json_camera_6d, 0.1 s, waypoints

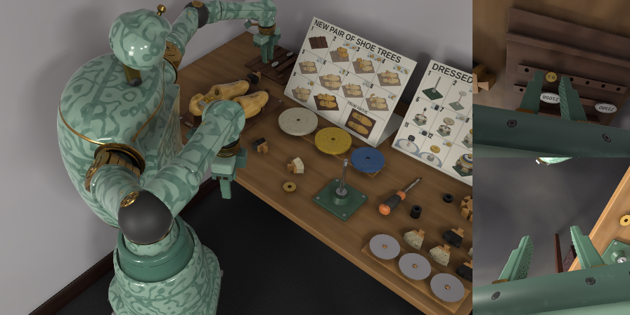R -17 64 1159, 5 70 71, 20 -70 68, 53. L 127 -404 1944, 7 71 70, 70 -53 47, 23. Base. Camera 1982, -6 -71 -71
{"right": {"position": [-0.017, 0.064, 1.159], "rotation": [-0.978, -0.109, 0.176, 0.201, -0.701, 0.684], "gripper": 0.053}, "left": {"position": [0.127, -0.404, 1.944], "rotation": [-0.707, -0.461, 0.537, 0.704, -0.533, 0.469], "gripper": 0.023}, "base": [0.000, 0.000, 0.000]}

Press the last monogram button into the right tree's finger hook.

{"right": {"position": [-0.017, 0.064, 1.159], "rotation": [-0.976, -0.115, 0.184, 0.211, -0.700, 0.683], "gripper": 0.053}, "left": {"position": [0.127, -0.396, 1.952], "rotation": [-0.712, -0.454, 0.536, 0.699, -0.532, 0.477], "gripper": 0.023}, "base": [0.000, 0.000, 0.000]}
